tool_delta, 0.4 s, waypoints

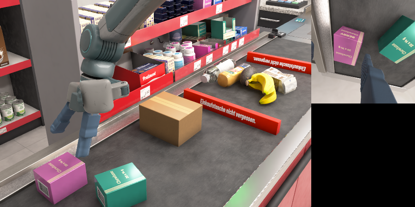R -174 467 651, -23 94 -27, 75 0 -67, 90. Camera 580, 0 47 88, 100 1 0

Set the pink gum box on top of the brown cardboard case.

R483489581500500501500
